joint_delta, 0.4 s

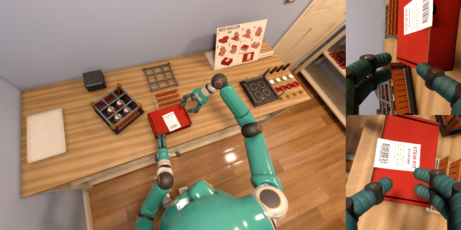R joints 68 42 -23 78 88 -99 24, 546 -138 203, 1 55 -84, 95 24 18, 26, tips 0 -22 145, 12 21 147, -12 21 147. L joints 19 3 -33 138 -17 -84 26, 434 38 151, 88 -23 -41, -42 -1 -91, 30, tips 0 25 145, 12 -23 146, -12 -22 147. Torso joints 482. Base. Camera 226 123 974, 35 -21 -91, -34 -94 8

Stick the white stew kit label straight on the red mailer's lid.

R345511505656409637551474t500514497i500488497m500488498 L506512512397649622504490t500493499i500506499m500507499 B500500500
